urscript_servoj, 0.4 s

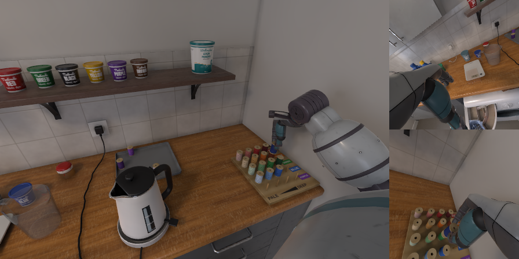R joints -15 51 52 120 40 -94 39, 387 -728 176, 1 1 -100, 63 -77 0, 11, tips 21 35 153, 23 79 155, 9 55 79. L joints 9 66 35 134 72 -98 29, 447 455 326, 0 0 -100, -100 0 0, 119, tips 21 14 152, 30 -130 154, 6 -130 154. Torso joints 552. Base. Head -39 32. Camera 120 -57 631, 66 -54 -52, -64 -77 0
servoj([-0.2698, 0.8839, 0.9118, 2.0935, 0.6903, -1.6400, 0.6872]) # right
rq_move(231) # right
set_thumb([0.021, 0.035, 0.153]) # right
set_index([0.023, 0.079, 0.155]) # right
set_middle([0.009, 0.055, 0.079]) # right
servoj([0.1580, 1.1518, 0.6038, 2.3465, 1.2604, -1.7142, 0.5016]) # left
rq_move(0) # left
set_thumb([0.021, 0.014, 0.152]) # left
set_index([0.030, -0.130, 0.154]) # left
set_middle([0.006, -0.130, 0.154]) # left
set_torso([0.552])
set_base([0.000, 0.000, 0.0000])
set_head([-0.6887, 0.5508])

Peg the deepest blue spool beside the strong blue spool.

servoj([-0.3478, 0.7635, 1.0093, 2.0380, 0.6518, -1.5468, 0.5637]) # right
rq_move(255) # right
set_thumb([0.022, 0.045, 0.151]) # right
set_index([0.024, 0.070, 0.153]) # right
set_middle([0.009, 0.056, 0.079]) # right
servoj([0.1554, 1.1535, 0.5967, 2.3446, 1.2565, -1.7120, 0.5013]) # left
set_torso([0.553])
set_base([0.000, 0.000, 0.0003])
